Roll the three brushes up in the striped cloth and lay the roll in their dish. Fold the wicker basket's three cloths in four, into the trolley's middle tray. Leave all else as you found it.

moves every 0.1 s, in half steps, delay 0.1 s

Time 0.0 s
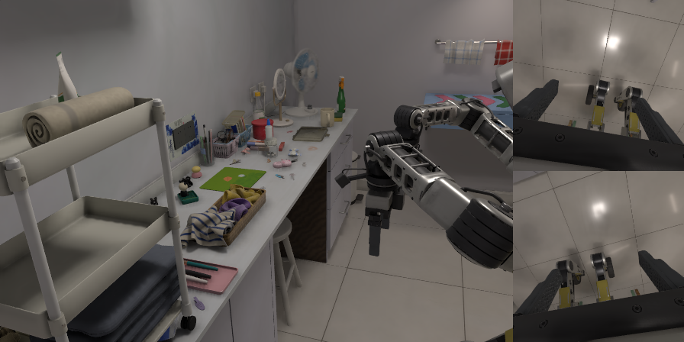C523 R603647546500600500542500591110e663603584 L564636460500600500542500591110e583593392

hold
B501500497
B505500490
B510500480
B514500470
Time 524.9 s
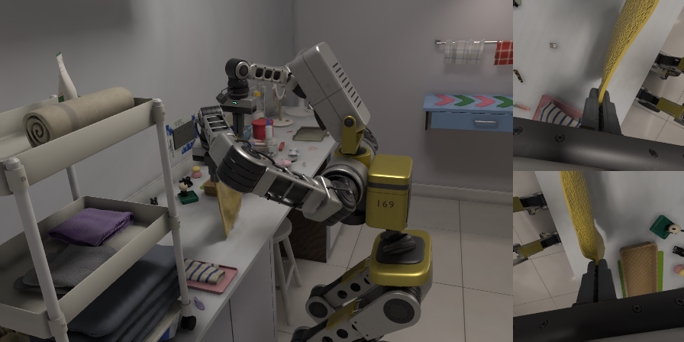C523 R482616600495600502407494537002e541582639 L465632549494595529598511484003e490590465

R507516487498500496500 L498476484480512498500
R507516487 L498478484480514498500
R507512487498500496500 L500478486482514499500
R507512484 L501478484482512499500
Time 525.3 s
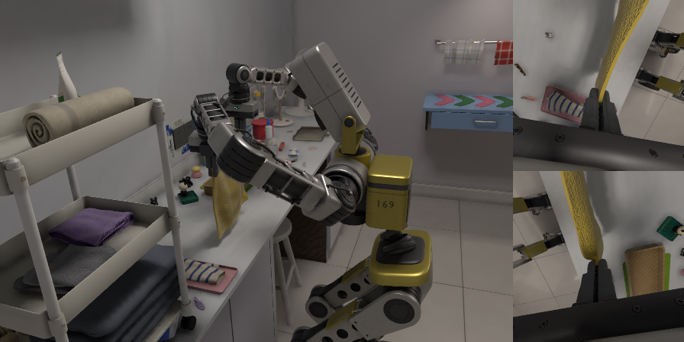C523 R484619597497600501407497537002e541583639 L465627546498599516596506473003e490587470

R504512484498500496500 L500480486482512499500
R504508487 L500484489484510499500
R503506491499500499500 L501488493489508500500
R503502494 L501494496494504500500
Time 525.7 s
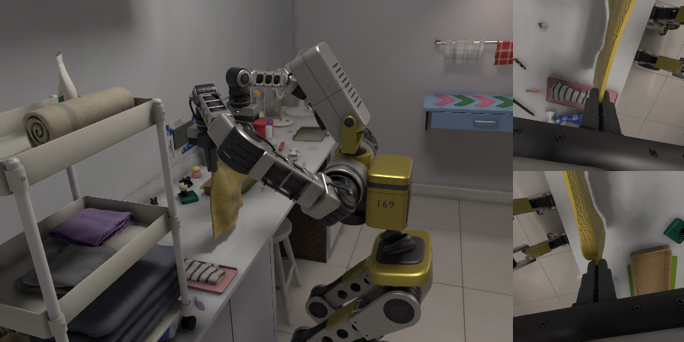C523 R485621594500600501407500537002e539583638 L465622543500600503593501464003e490584475

Le504494504
R500500500
hold
hold
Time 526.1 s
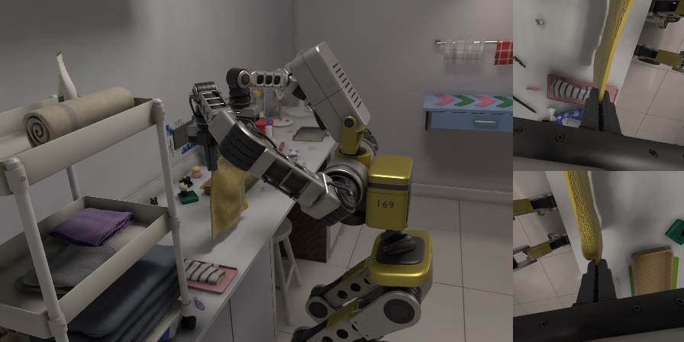C523 R485622593500600500407500537002e539583638 L465622542499600500593501463003e491583476

hold
hold
R510502496 L510500496
R522502491 L522502491
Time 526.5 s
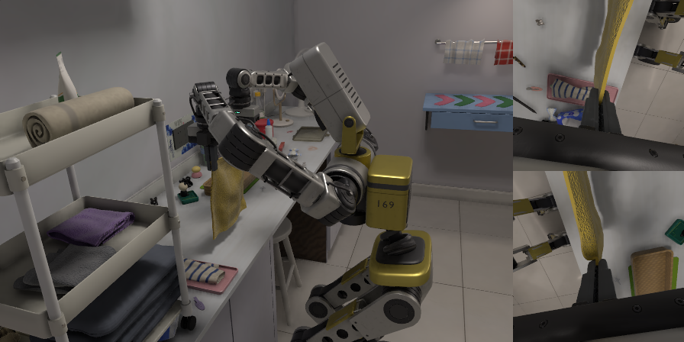C523 R485622593500600500407500537002e539583638 L465622542499600500593501463003e491583476

R534500488 L532502487
R538500486e519490509 L536502485
R538502486e520488508 L536502485
R536504488 L535502484
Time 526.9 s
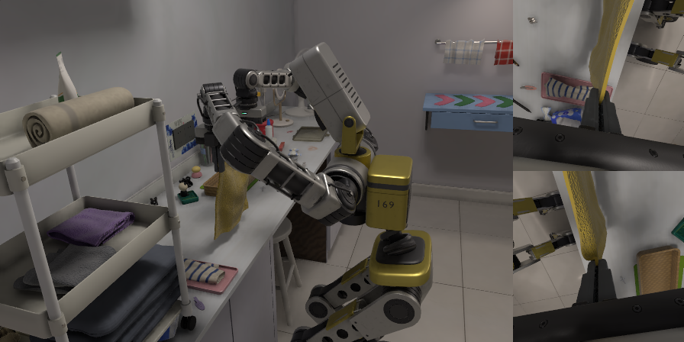C523 R492622591499600500407499537002e542582640 L471622539499600500593501463003e492583472

R531504491 L529504487500500497500
R527504489 L525504488
R522504491 L521504490
R518504495500500497500 L517504491e510498490
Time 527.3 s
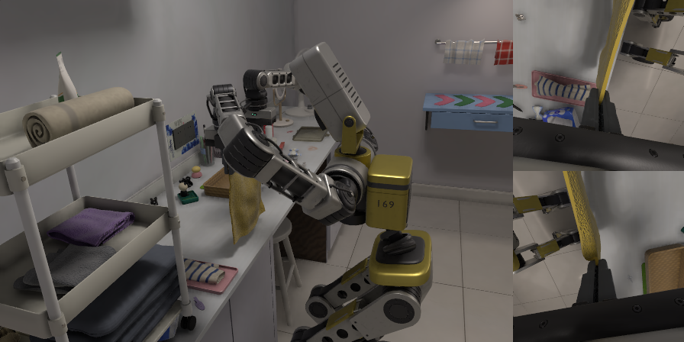C523 R499623588500600500407499537002e545581642 L478623536500600500593500463003e494584468

R517506497 L515506493499502499500
R515508495498500496500 L515508493
R513508495 L513508493498500496500
R511508497 L508508494
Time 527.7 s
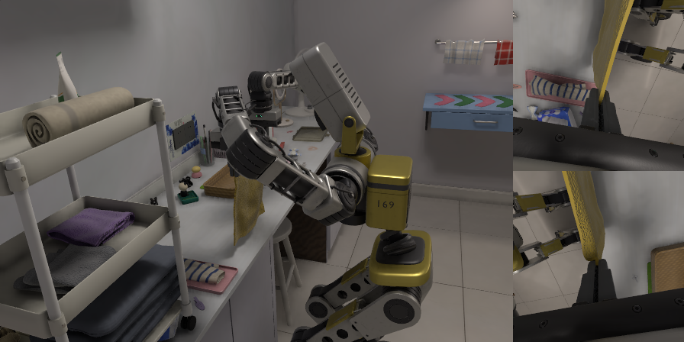C523 R503624587501600500407501537002e546581643 L482624535500600500593500462003e496584465

R510510498498500496500 L507510496498500496500
R506510500 L506510497498500496500
R501510501498500496500 L501510499498500496500
R497510503498500496500 L497510500498500496500
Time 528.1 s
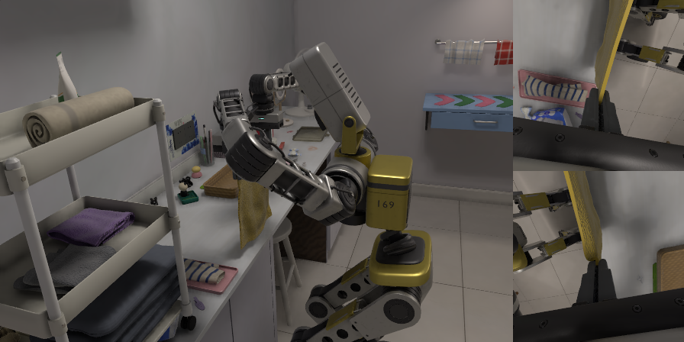C523 R505626587503600499407504537002e546582644 L483626534503600499593496463003e495585465

R493512504498500496500 L493512502498500496500
R490512504498500496500e493502499 L489512503496502496500
R486514506498500493500e491504497 L486514506497502494500
R485514507498500493500 L485514507497500494500
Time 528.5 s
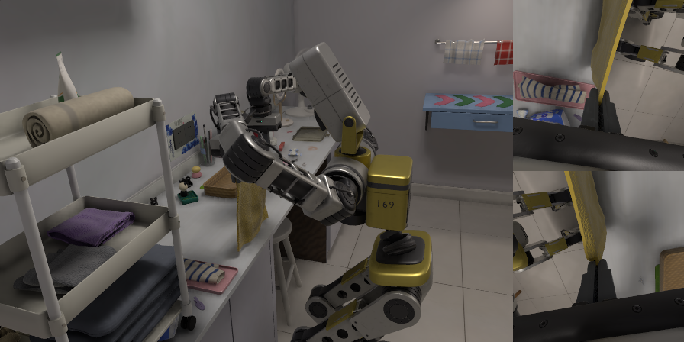C523 R503629587506600497407507537002e545583644 L482629534507600497592493463003e494586466

R483516506497500494500 L482514507497500494500
R482516507497500494500 L480516506497500494500
R478518509498500493500 L479518508497500494500
R473520511498500493500 L475520509497500494500
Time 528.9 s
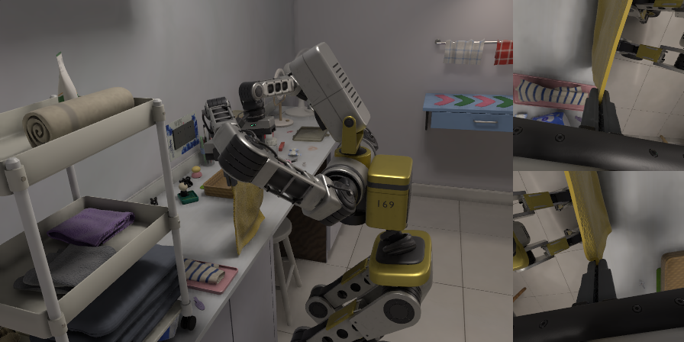C523 R500632589511599495408512537002e542586644 L478632536511599496592488463003e491587469

R471524513498500493500 L471524511498500493500e485504522
R468526513497500494500 L466526515498500493500
R464528515497500494500 L464528515497500494500
R462530516498500493500 L461530515497500494500
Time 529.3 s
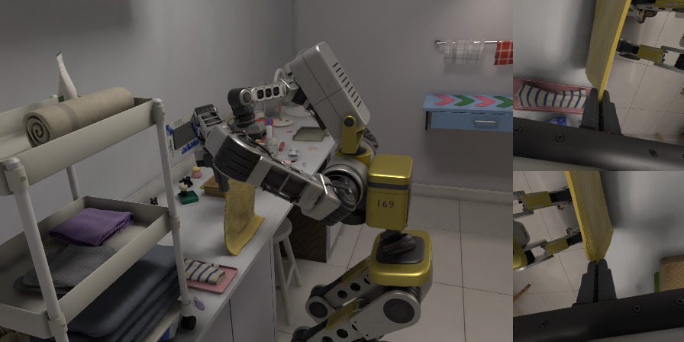C523 R493637591516598494409517536002e537590643 L472637538516598494591483463003e487588474

R462528516498500493500 L461528515497500494500
R464528515498500496500 L464528515498500496500
R464528515498500496500e481516488 L465528514498500496500
R465528514 L465526514
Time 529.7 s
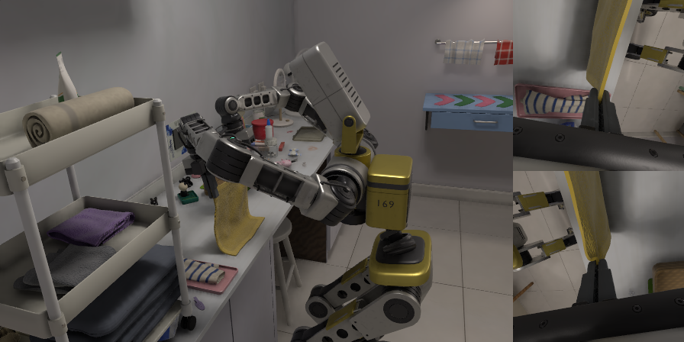C523 R485644595521598492409522536002e531596642 L463644542520598492591478464003e482592480

R465526514500500497500 L464526515497500497500e488512533
R465526516500500497500 L464528515e487512534
R465528516499500499500 L464528515500500497500e487516531
R464528515499500499500 L464526515500500497500
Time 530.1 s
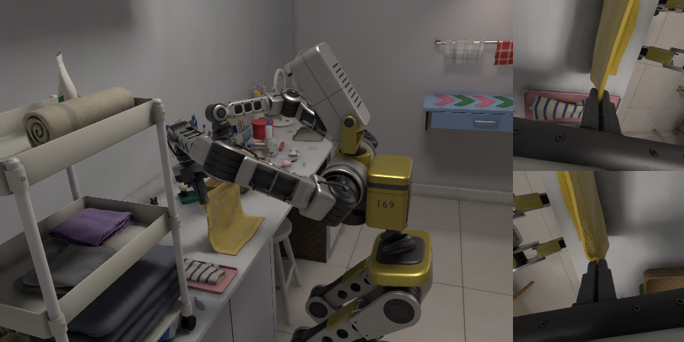C523 R477650598523597491410525536002e527600638 L455650545523597491590475464003e479596487

R462526514 L464526515
R462524516 L464526515
R464524515 L464524515
R464524515501500501500 L464522515500500503500
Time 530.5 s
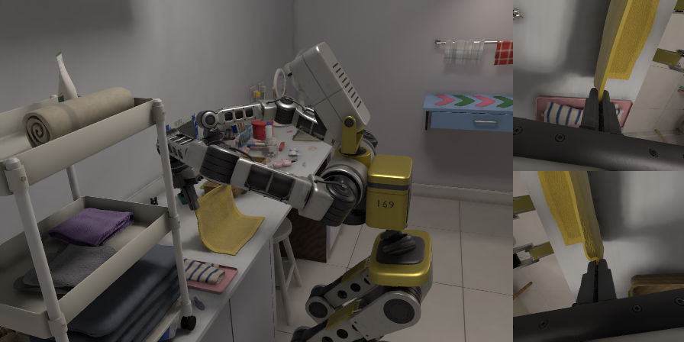C523 R468655601524597490410526536002e522605634 L447656548524597491590474464003e476600495

R462524516502500504500 L462524514502500504500
R462524516503500506500 L461524515503500506500
R461522515504500507500 L461522515503500508500
R464520515503500508500 L462520514503500508500e498510528
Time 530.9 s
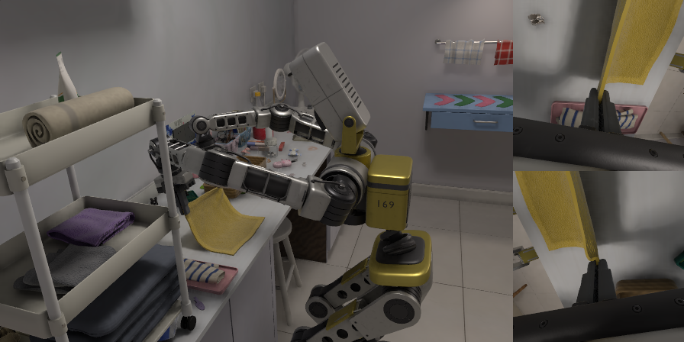C523 R460661605522597491410523536002e517610629 L439661552522597492590477464003e474605501

R469518512502500507500 L469516512502500507500
R476514510503500506500 L476512510503500506500
R487506505 L487508505502500504500
hold
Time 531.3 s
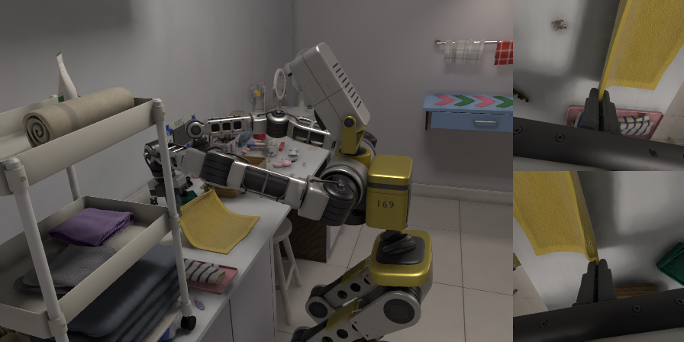C523 R453665607517598493409518536002e515614625 L432665554516598494591482463003e473608506

hold
hold
hold
R507496498500500503500e509484514 L504496498
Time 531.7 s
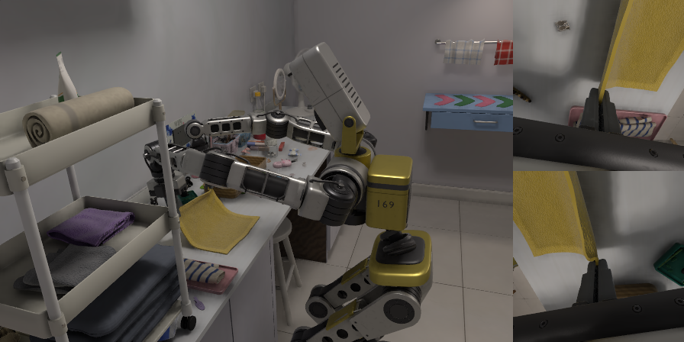C523 R453665607516598494408517536002e515614624 L432665555516599494591483463003e473608506

R514494494500502506500 L510494496500502503500
R521490490500502506500 L517492491500502506500
R524488487503502506500 L520490488503500506500
R528490485504502507500 L522492488504500507500
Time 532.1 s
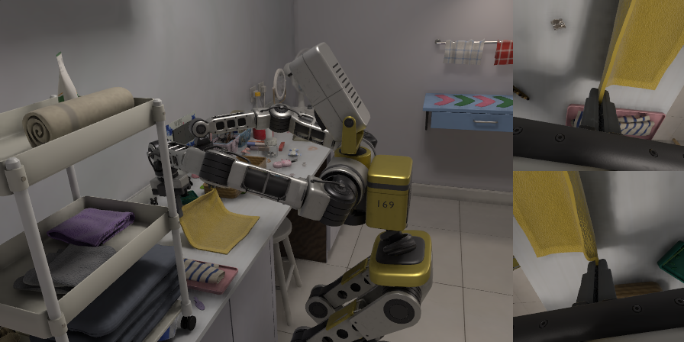C523 R456663606512599494408514537002e518610629 L434664553513599494592486462003e474606503

R529494484503502508500 L522494488506502508500
R529494487503502508500 L524496487504502510500
R529496487504502510500 L524498487504502510500
R529500487506502511500 L527500487504502510500
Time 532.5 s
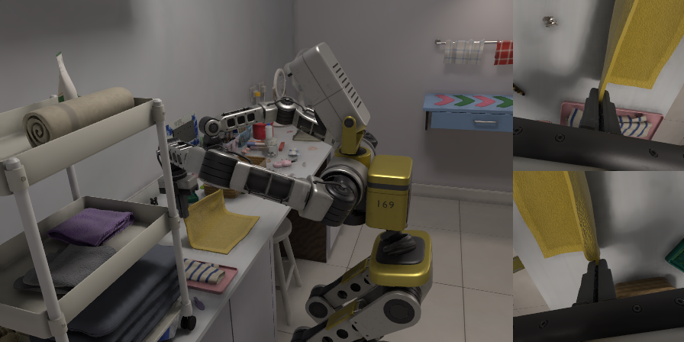C523 R462662603506600497408506539002e523605636 L439663550506600497592493461003e475602493

R531502485506502511500e524474518 L527502487506502511500e513482457
R532504484507502513500 L527502484507504515500
R532506484507502515500 L529504484507504515500
R531508485506502517500 L528508485507502515500
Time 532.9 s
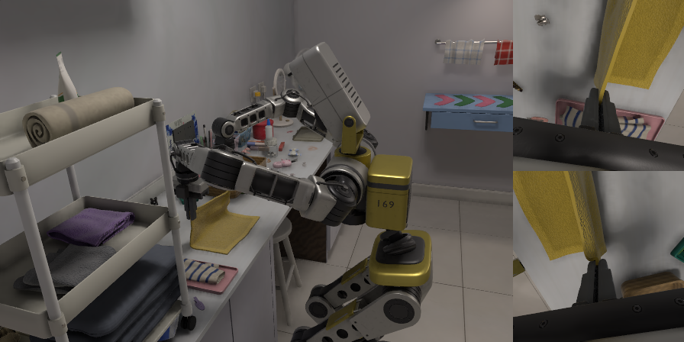C523 R469663599496600502409495540002e528600641 L445663547496600502591505459003e478598483

R529508487507502515500 L527510487506502517500
R529510487507502515500 L527510487507502515500
R528512485507502515500 L527510487507500515500
R527514487507500515500 L524514487507500515500
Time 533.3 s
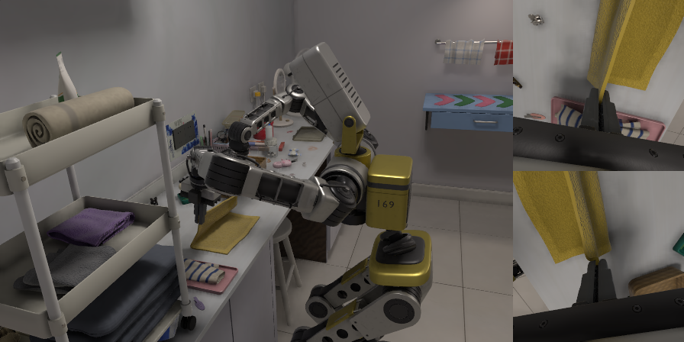C523 R476665596483598507411481541002e533596644 L451665544484598508589518459003e481598473

R525520488507500515500e510482496 L524518487507500515500
R525522488506500514500e505482491 L522522488506500514500
R525524488507500513500 L521524490506500514500e502520474
R521526490507500513500 L521524490506500511500
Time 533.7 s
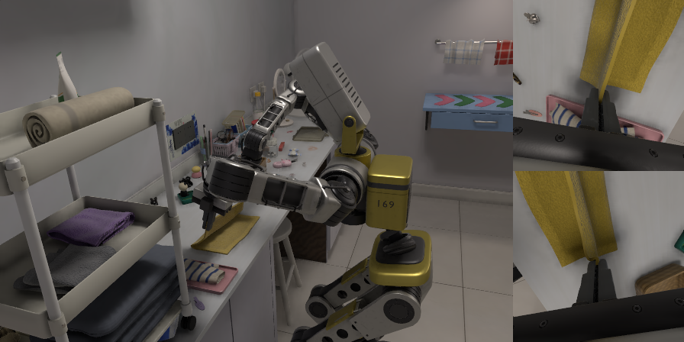C523 R482669593472595512414469540002e535593643 L457669542472595513586530460003e484598466

R518526490506500511500 L520524491504500510500
R518524493504500510500 L515522493504500510500
R517524494503500508500 L515524493504500510500
R514524494504500507500 L513524493503500508500
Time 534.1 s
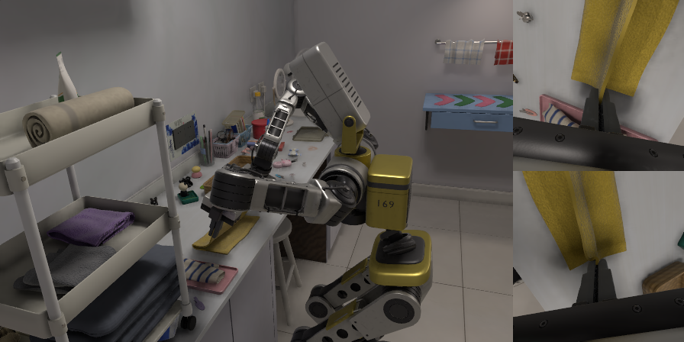C523 R486675591464592516417461539002e534591640 L461675540465592516584539461003e485602462

R513524493504500507500 L511522494503500508500e497522489
R511524494504500507500 L511522494503500506500e495528487
R510522496503500506500 L511522494503500506500e496526490
R508518497502500504500 L508518497
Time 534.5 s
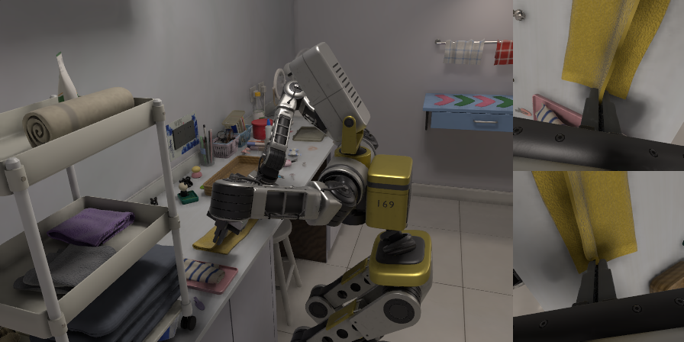C523 R489680590459589519419455537002e531592638 L463680538460590519582544462003e484607460

R506514497 L504512498502500504500
R503508500501500501500 L501506499
hold
L500500500
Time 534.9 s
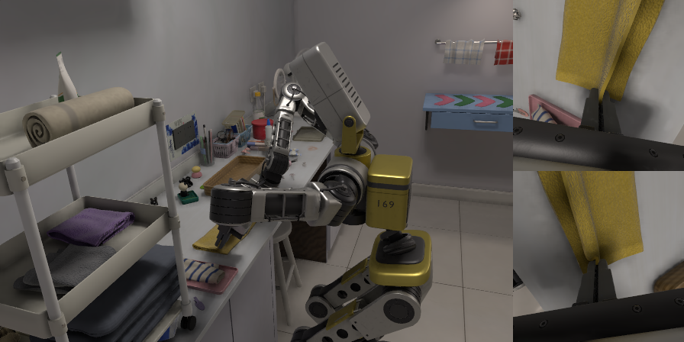C523 R490682589458588520420453537002e529593636 L464682538458589519580546463003e483609459

hold
R500502500500500500510 L500500500500500500510
R497502500499500499508 L497500500500500500507
R496500502499500499518 L496498502500498500512
R494498503 L494498503
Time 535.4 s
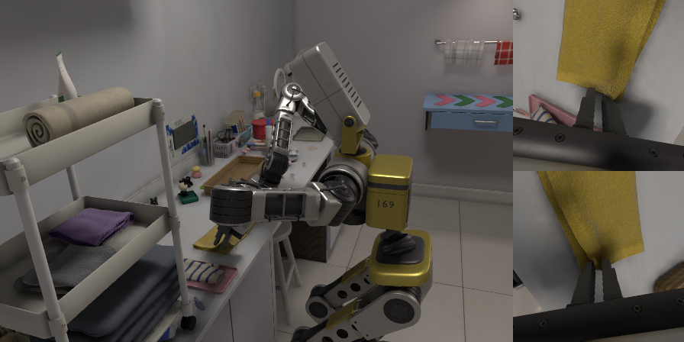C523 R489683589458589519419454537010e529594636 L464682538458589519581546463012e483609459

R494496503500500500519 L494498503500500500507
R494496503500500497500 L494498503500502497500
R497494500497500494500 L499494501497500494500
R507492496494500492500 L506490497496500493500
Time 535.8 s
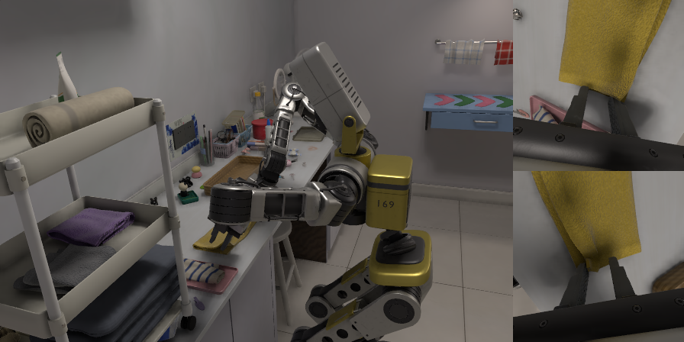C523 R488682590460590519419455537031e530594637 L463682539460590519581544463030e483609460

R515488493494500489503 L515488493494500489504
R521480490494500483500 L522482488493500485500
R522472491491500480503 L522474488491500480500
R514464497488500478500e522492518 L513464495490496476500
